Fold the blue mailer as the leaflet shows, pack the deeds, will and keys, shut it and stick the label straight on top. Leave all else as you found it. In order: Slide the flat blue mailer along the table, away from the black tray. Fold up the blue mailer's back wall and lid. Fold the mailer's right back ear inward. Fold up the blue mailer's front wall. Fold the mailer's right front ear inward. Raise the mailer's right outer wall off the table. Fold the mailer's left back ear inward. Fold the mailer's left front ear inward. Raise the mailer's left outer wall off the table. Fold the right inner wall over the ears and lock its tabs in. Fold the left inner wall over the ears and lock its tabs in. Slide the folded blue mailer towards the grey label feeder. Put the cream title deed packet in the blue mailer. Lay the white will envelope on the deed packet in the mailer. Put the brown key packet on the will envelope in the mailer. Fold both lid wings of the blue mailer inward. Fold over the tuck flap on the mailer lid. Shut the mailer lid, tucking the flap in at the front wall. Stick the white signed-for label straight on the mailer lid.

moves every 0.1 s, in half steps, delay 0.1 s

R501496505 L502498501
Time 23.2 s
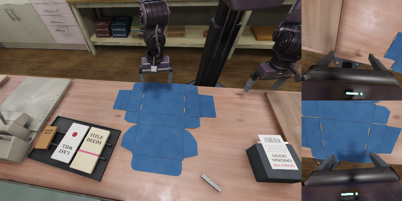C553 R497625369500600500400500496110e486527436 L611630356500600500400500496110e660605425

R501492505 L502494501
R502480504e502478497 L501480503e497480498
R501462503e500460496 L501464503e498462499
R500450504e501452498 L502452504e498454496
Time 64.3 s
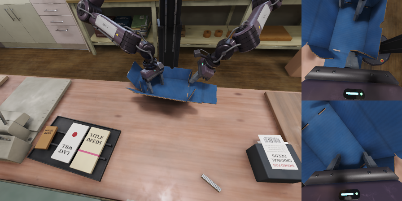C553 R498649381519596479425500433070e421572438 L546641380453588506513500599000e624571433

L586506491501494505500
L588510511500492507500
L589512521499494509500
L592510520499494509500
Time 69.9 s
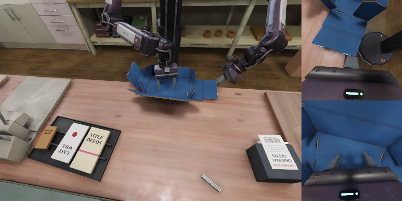C553 R510649381502598479400500491070e443586441 L574649385443582500501500600000e638563448

L457432498501506503500
L437426489499502497500
L419432484500500493500
L408442480500500488500
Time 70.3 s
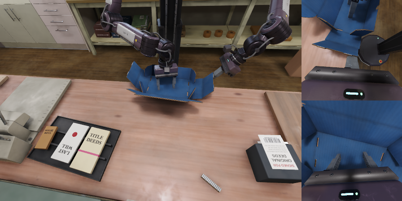C553 R510649380502598478400500492069e443586441 L562635383444583502504500600000e637563444

R499516509 L401454480499500486500e459514430
L401462480499500486500e456500420
L399480491500500488500e448500422
L406490504500500488540e448494426
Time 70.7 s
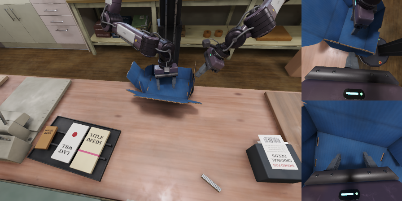C553 R510649380502598478400500492069e443586441 L541627380453588502504500600000e627565428

L448468507499506486540e472470433
L493436500496512486540e496442438
L515424497498512487540e506430446
L522434499501512487540e505430452
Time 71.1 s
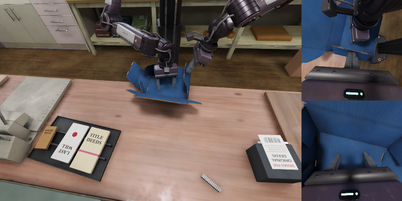C553 R510649380502598478400500492069e443586441 L536616380463593503511501599015e624554415

L523480497501512487540e501448466
L526532494498510487540e500464479
L528554495498510487540e498472483
L526552494498510487540e496474484
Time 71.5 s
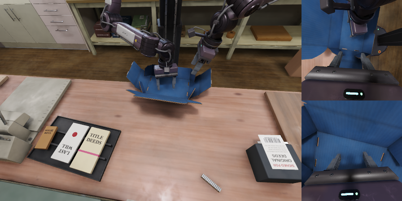C553 R510649380502598478400500492069e443586441 L542619379473596505519500598073e624545409

L516532496498506492533e494486490
Le498496496
hold
hold
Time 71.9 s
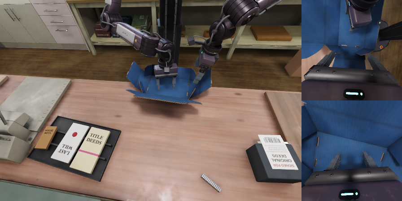C553 R510649380502598478400500492069e443586441 L544623378477597505521500598106e624543408

hold
L499500502
L499504497504500498505
L502510488508502491500e472482472
L504512481512502486500e458470460
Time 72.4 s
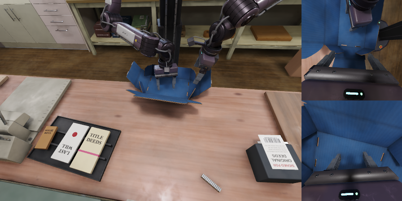C553 R510649381502598478400500492069e443586441 L544625377480598508522496597106e621542405

L505512480512502486500e452468459
L504520484509502489500e459484472
L504530493e475504488
L502528504501500498500
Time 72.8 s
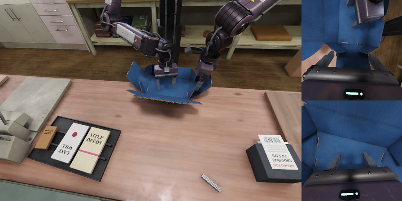C553 R510649380502598478400500492069e443586441 L545629374487598515523488597110e613538399

L502516508
L503508515
L505508524
L501514522495500501500
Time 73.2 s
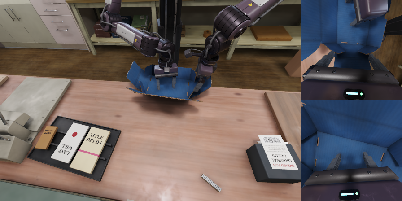C553 R510649381502598478400500492069e443586441 L546631376487598514522489597110e615539400

L494520515484502504500
R499500509503500499481 L491522508484502504485
R501476510 L492518507493500500500
R503448502
